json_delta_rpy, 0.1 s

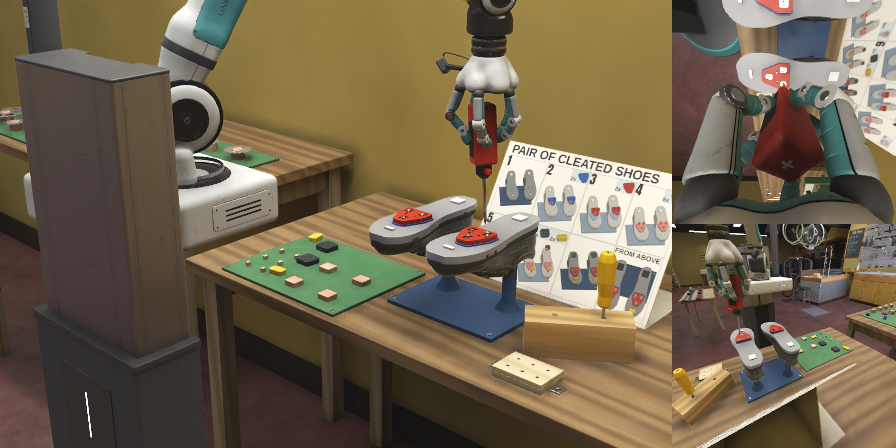R 525 -253 369, 0 0 -100, 59 -81 0, 38, tips 0 -28 144, 27 -15 145, 23 17 144, 5 24 139, -21 3 141. Base. Camera -800 -1197 809, 66 66 -35, 70 -71 -2

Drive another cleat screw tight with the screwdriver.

{"arm": {"position": {"x": -0.7, "y": -0.8, "z": 0.3}, "grip": 0.15}}
